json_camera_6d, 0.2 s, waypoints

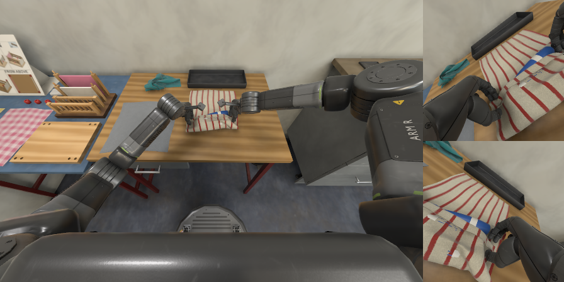R 108 -122 720, -9 52 85, 0 -85 53, 24, tips 15 26 124, 24 65 125, 6 65 125, -10 40 66, -21 39 60. L -108 -106 709, 9 52 85, 0 85 -53, 23, tips 15 -27 124, 23 -63 125, 6 -66 125, -10 -40 66, -21 -39 60. Base. Head 0 54. Camera 1358, 0 -54 -84
{"right": {"position": [0.108, -0.122, 0.720], "rotation": [-0.996, -0.046, -0.074, 0.000, -0.850, 0.527], "gripper": 0.024, "thumb": [0.015, 0.026, 0.124], "index": [0.024, 0.065, 0.125], "middle": [0.006, 0.065, 0.125], "ring": [-0.010, 0.040, 0.066], "little": [-0.021, 0.039, 0.060]}, "left": {"position": [-0.108, -0.106, 0.709], "rotation": [0.996, -0.049, -0.072, 0.004, 0.850, -0.527], "gripper": 0.023, "thumb": [0.015, -0.027, 0.124], "index": [0.023, -0.063, 0.125], "middle": [0.006, -0.066, 0.125], "ring": [-0.010, -0.040, 0.066], "little": [-0.021, -0.039, 0.060]}, "base": [0.000, 0.000, 0.000], "head": [0.000, 0.949]}

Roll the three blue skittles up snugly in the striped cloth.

{"right": {"position": [0.108, -0.122, 0.720], "rotation": [-0.996, -0.046, -0.074, 0.000, -0.850, 0.527], "gripper": 0.017, "thumb": [0.015, 0.029, 0.124], "index": [0.024, 0.060, 0.125], "middle": [0.006, 0.060, 0.125], "ring": [-0.010, 0.040, 0.066], "little": [-0.021, 0.039, 0.060]}, "left": {"position": [-0.108, -0.106, 0.709], "rotation": [0.996, -0.049, -0.072, 0.004, 0.850, -0.527], "gripper": 0.016, "thumb": [0.015, -0.031, 0.124], "index": [0.023, -0.060, 0.125], "middle": [0.006, -0.061, 0.125], "ring": [-0.010, -0.040, 0.066], "little": [-0.021, -0.039, 0.059]}, "base": [0.000, 0.000, 0.000], "head": [0.001, 0.949]}
